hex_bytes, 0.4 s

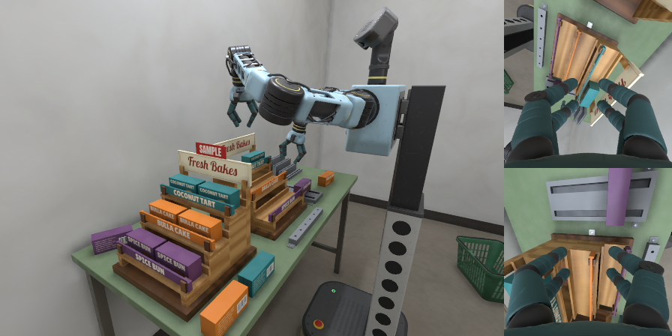R 183 326 1169, -21 97 13, 81 25 -53, 57, tips 18 -37 131, 19 36 131, -19 37 131, -19 -36 131. L -30 125 939, 5 97 24, -98 0 19, 28, tips 19 22 131, 19 -22 131, -19 -22 131, -19 22 131. Base. Camera 532, 0 31 95, 100 0 0

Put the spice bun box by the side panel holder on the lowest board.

B3A979A7F5F87E77CE7CC800800800800800800800800800800800800800800800800800800C1C800800800800800800800800800800800800800800800
